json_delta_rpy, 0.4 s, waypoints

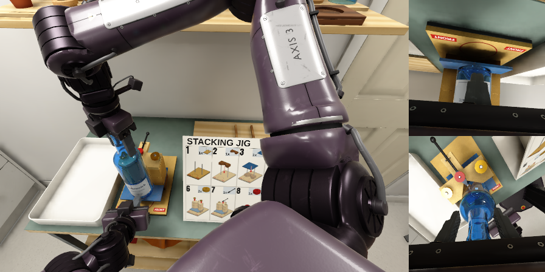R 481 -164 1138, -1 0 -100, -99 -13 1, 56. L 444 -121 936, 59 -57 -58, 69 72 0, 0. Base. Head -49 46. Camera 109 -61 1512, 45 -52 -72, -75 -66 0

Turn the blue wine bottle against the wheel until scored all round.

{"right": {"position": {"x": 0.6, "y": 0.4, "z": 0.3}, "rotation": {"roll": 0.0, "pitch": 0.0, "yaw": -39.5}}, "left": {"position": {"x": 3.0, "y": -3.5, "z": 0.1}, "rotation": {"roll": -0.1, "pitch": 0.0, "yaw": 0.0}}, "base": {"forward": 0.0, "left": -0.1, "turn_left": 0.0}}
